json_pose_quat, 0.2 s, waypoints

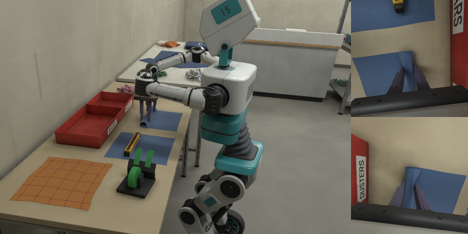R 539 -144 30, 0 0 -100, -96 -27 0, 31. L 501 -10 30, 0 0 -100, 96 27 0, 31. Base. Camera -272 1360 770, 36 -84 -42, -91 -41 5
{"right": {"position": [0.539, -0.144, 0.030], "rotation": [0.000, -0.797, 0.605, 0.000], "gripper": 0.031}, "left": {"position": [0.501, -0.010, 0.030], "rotation": [0.002, 0.605, 0.797, 0.001], "gripper": 0.031}, "base": [0.000, 0.000, 0.000]}

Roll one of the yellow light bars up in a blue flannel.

{"right": {"position": [0.538, -0.144, 0.033], "rotation": [0.135, -0.785, 0.595, -0.106], "gripper": 0.028}, "left": {"position": [0.500, -0.010, 0.032], "rotation": [0.104, 0.596, 0.785, 0.135], "gripper": 0.028}}
